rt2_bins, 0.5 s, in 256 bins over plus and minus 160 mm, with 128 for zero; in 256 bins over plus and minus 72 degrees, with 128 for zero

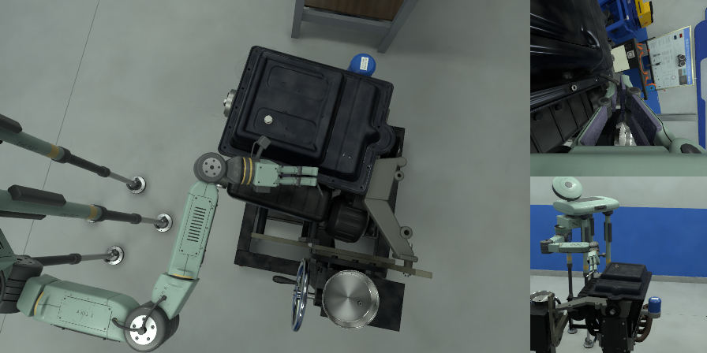R 413 724 1024, 55 78 -30, 44 3 90, 4. Camera 476 552 1885, -14 9 -99, 56 83 0

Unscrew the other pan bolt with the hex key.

0 121 128 136 152 173 85 255
